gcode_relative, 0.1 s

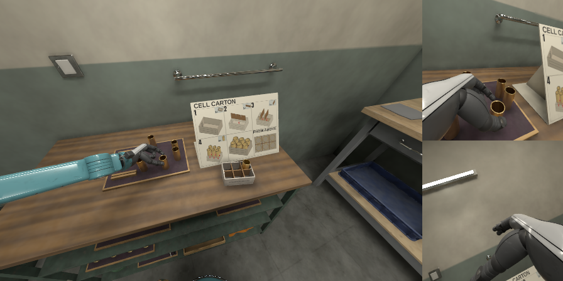R 426 3 592, 35 90 -26, 91 -25 34, 96, tips 15 -12 123, 21 106 124, 4 106 125. L 521 283 80, 28 -68 -68, -92 -38 0, 26, tips 15 -18 125, 15 -76 126, 6 -44 74. Base. Camera 153 12 545, 73 10 -67, 14 -99 0

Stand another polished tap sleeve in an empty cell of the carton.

T2 G91 G1 X-0.6 Y-0.8 Z0.1 A0.0 B0.0 C0.0 S19.5
T2 M100 (thumb) 0.1 -2.0 0.1
T2 M100 (index) 0.1 2.7 0.0
